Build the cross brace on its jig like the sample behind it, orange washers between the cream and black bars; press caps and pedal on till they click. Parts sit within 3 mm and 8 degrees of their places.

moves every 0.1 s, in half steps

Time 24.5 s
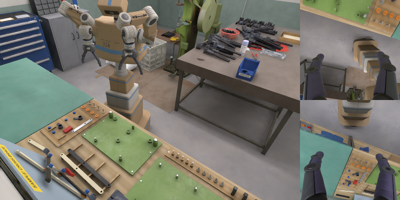C537 R394659562500600500594500466126t500426646i500574647e356577601 L471641507500600500406500534126t500575646i500426647e498573556

R499498504 L499498504
B501502501
B505506503
B510513506
B514520510
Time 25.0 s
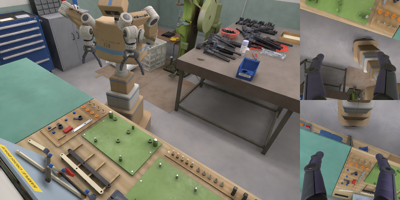C537 R397659559500600500594500467126t500426646i500574647e358577598 L475641504500600500406500533126t500575646i500426647e500573554

B519526513
B523532515
B527537518
B530543521
B533547522
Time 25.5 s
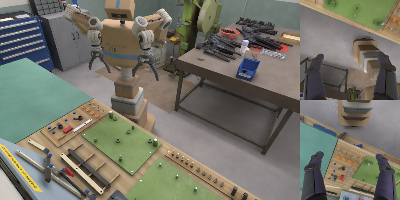C537 R417659536500600500596500473126t500426646i500574647e373577575 L498641487500600500404500526126t500575646i500426647e518573540

B536550524
B538553526
B540556527
B541558528
B541559529
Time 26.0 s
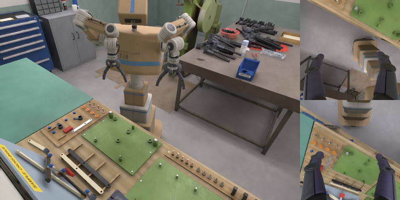C537 R449659505500600500599500483126t500426646i500574647e401577540 L534641464500600500401500517126t500575646i500426647e549573519

B541558528
B541558528
B540556527
B538554526
B537552525
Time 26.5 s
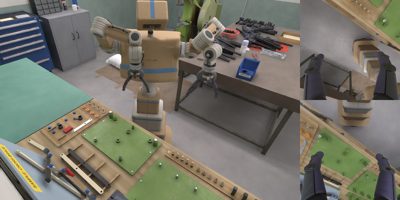C537 R485659477500600500600500493126t500426646i500574647e434577507 L574641445500600500400500506126t500575646i500426647e583573501

B533547522
B530542520
B527538519
B524533516
B519527513
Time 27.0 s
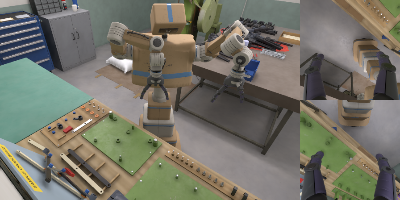C537 R511659460500600500600500500126t500426646i500574647e459577485 L602641434500600500400500500126t500575646i500426647e608573491

B515521510
B511515507
B506507504
hold
hold
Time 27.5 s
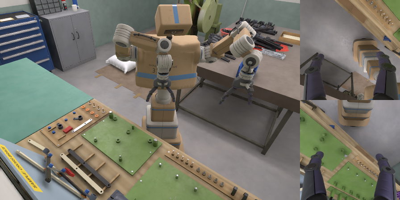C537 R517659456500600500600500502126t500426646i500574647e467577478 L609641432500600500400500498126t500575646i500426647e616572488

hold
hold
hold
hold
hold
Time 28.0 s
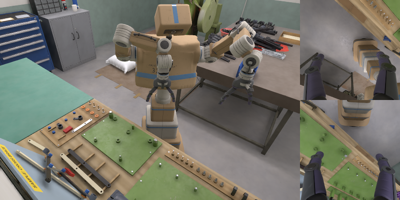C537 R517659456500600500600500502126t500426646i500574647e467577478 L609641432500600500400500498126t500575646i500426647e616573488

hold
R497494504 L497494504
R498484502e500502488 L499484504e492486497
R498468502e500496480 L497468504e494468499
R497456504e501484482 L497454504e492456501
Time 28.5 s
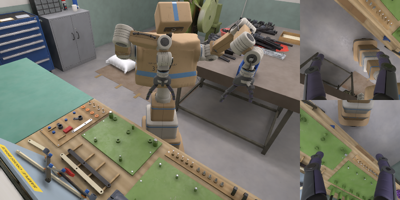C537 R517654456500600500600500502126t500426646i500574647e467576477 L609637432500600500400500498126t500575646i500426647e616569488

R497446504e504476487 L497444504e484452499
R497444504e506472491 L497442504e484452499
R497450504e505466495 L497450504e488456498
R500452502e504462499 L497452504e490458498
R498456502e504462501 L497456504e492460497
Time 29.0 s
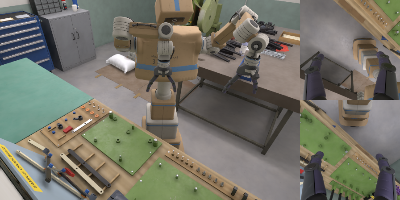C537 R517640456500600500600500502126t500426646i500574647e467568475 L609623432500600500400500498126t500575646i500426647e614556489

R497458504e502462500 L497458504e494462497
R497458504e502462500 L497458504e495464495
R497460504e502462498 L499460504e497464493
R497472504e501468494 L497472504e505468493
R498486502 L497486504
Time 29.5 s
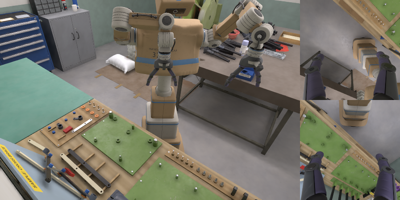C537 R517631456500600500600500502126t500426646i500574647e467557474 L609614432500600500400500498126t500575646i500426647e614545489

R498496502
hold
hold
hold
E499500
E485502
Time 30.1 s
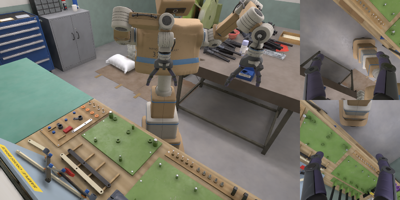C537 R517632456500600500600500502126t500426646i500574647e467557474 L609614432500600500400500498126t500575646i500426647e615544489

E458507
L497498504 E424513
E392518
E372521
E364523
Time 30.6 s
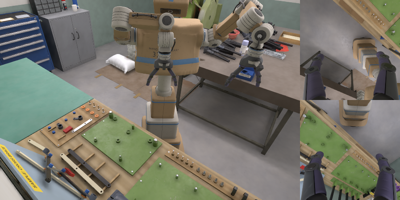C537 R517632456500600500600500502126t500426646i500574647e467557474 L609614432500600500400500498126t500575646i500426647e615544489

E372521
E394518
E428512
hold
hold
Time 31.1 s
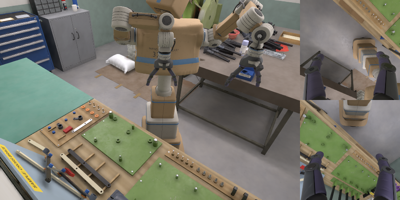C537 R517631456500600500600500502126t500426646i500574647e467557474 L609614432500600500400500498126t500575646i500426647e615544489

hold
hold
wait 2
Rt500501500i500499500
R490504504t500512500i500488500
R480510505e482500498
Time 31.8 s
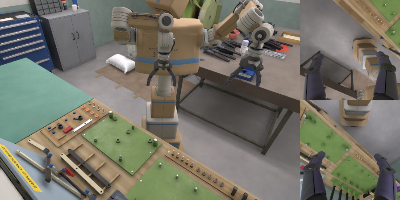C537 R516632456500600500600500502116t500433647i500566647e466557474 L609614432500600500400500498126t500575646i500426647e615544489

R463522508t500510499i500490499e465494501
R447534512500498500500t500507499i500490499e452492502
R430546514t500506500i500489500e438498502
R422554517500498500500t500505500i500488500e428510497
R416558520500498500500t500506500i500488500e424526493
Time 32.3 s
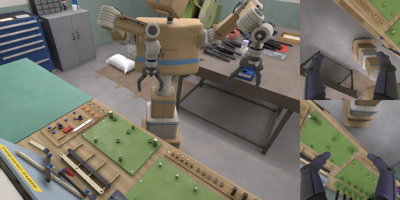C537 R500644459500600500600500504088t500445646i500549647e452557474 L609614432500600500400500498126t500575646i500426647e615544489

R415560521500498500500t500507500i500488500e424534493
R416560522500498500500t500508500i500488500e427538496
R416560525500496500500t500508500i500488500e426540501
R419558528t500508500i500488500e432540507
R419560531t500508500i500488500
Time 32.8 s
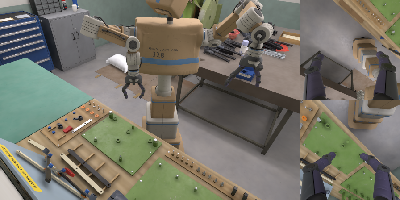C537 R477661465500600500600500506058t500457646i500531647e432566474 L609614432500600500400500498126t500575646i500426647e615544489

R419560534500498500500t500509500i500488500
R421558537t500512500i500489500
R420558541499498501500t500512500i500495500
R423556544500498503500t500512500i500496500
R426556547500498503500t500509500i500499500
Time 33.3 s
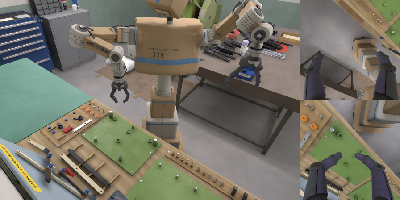C537 R456678475500600500600500508029t500475646i500520647e412580482 L609614432500600500400500498126t500575646i500426647e615544489

R427554548500496500500t500509497i500483494
R428554549t500504500i500499500e432560568
R430554551t500510497i500486495e436562578
R430554554499498501500t500520492i500476487e443558591 Le493502496
R430554557t500498501i500507502e450552604
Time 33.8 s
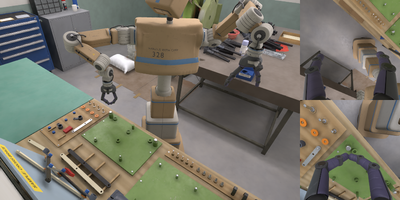C537 R436694489501600500599499510000t500490642i500502640e394596502 L609614432500600500400500497126t500575646i500426647e614544489

R431552555499498501500t500491504e460538605
R434550552499498501500e474524597
R441544548
R453534540499498501500
R470522529
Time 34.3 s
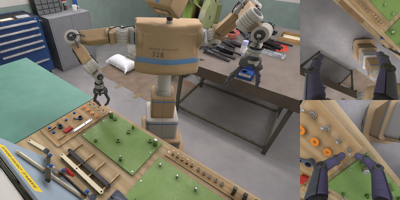C537 R420706501500600500599500511021t500481646i500519646e387602526 L608614432500600500400500498126t500575646i500426647e614544489

R483510517
R493504510
hold
hold
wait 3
R506494503
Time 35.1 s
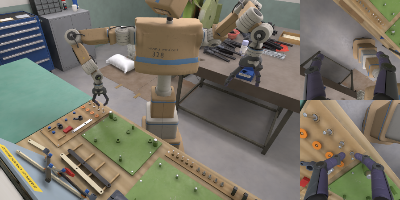C537 R419707502500600500599500512022t500481646i500519646e386602530 L608614432500600500400500498126t500575646i500426647e614544489

hold
hold
hold
R507500493500498500500
R512504483
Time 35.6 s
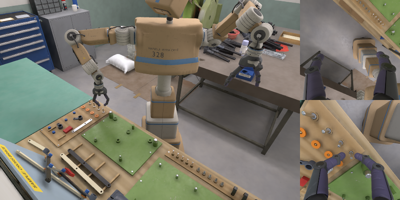C537 R420707501500600500599500512022t500481646i500519646e386602529 L609614432500600500400500498126t500575646i500426647e614544489

R513506479
R513506482
R509502489
hold
hold
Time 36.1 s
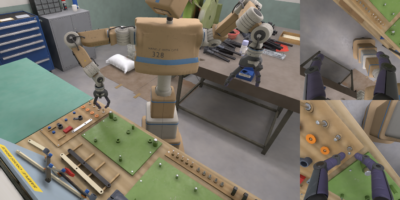C537 R422709498500600500599500512022t500481646i500519646e387603522 L609614432500600500400500498126t500575646i500426647e614544489

hold
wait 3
R500498503
hold
hold
hold
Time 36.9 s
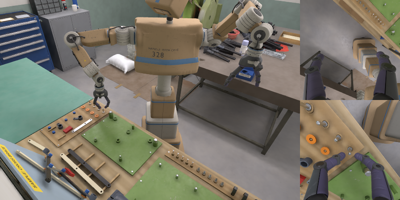C537 R421709498500600500599500512022t500481646i500519646e387603522 L609614432500600500400500498126t500575646i500426647e614544489

R503506503
R501516504501500501500
R500522503
R501522501
R503516503
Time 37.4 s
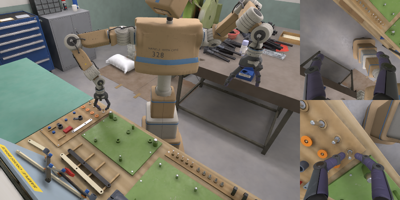C537 R421714498499600501599501512022t500481646i500519646e388605519 L609614432500600500400500498126t500575646i500426647e614544489

R501508501
R501504501
hold
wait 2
Rt500505500i500495500
hold
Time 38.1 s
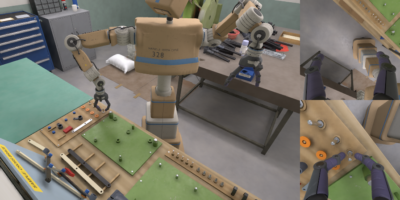C537 R421716498499600500599500512020t500482646i500518646e389605518 L609614432500600500400500498126t500575646i500426647e614544489

Rt500505500i500495500
Rt500505500i500495500
Rt500505500i500495500
Rt500505500i500495500
Rt500503500i500495500
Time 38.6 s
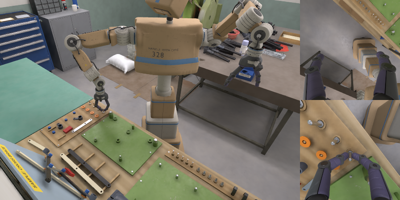C537 R421716498499600500599500512005t500489646i500511647e389605518 L609614432500600500400500498126t500575646i500426647e614544489

Rt500503499i500495498
Rt500506497i500490495
Rt500510495i500486493
R503490503
R503480503t500510495i500485493
